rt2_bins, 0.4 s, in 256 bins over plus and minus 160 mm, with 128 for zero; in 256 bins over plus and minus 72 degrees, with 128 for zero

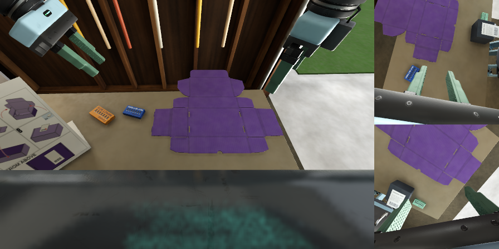R 404 -222 1188, 0 1 -100, 71 -70 -1, 110. L 443 226 1188, 1 -49 -87, -100 0 -1, 40. Base. Head 0 56. Camera 123 2 1399, 56 0 -83, 0 -100 0

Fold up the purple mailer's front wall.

0 128 128 128 128 128 128 0 128 128 128 128 128 128 163 128 121 128 128 128
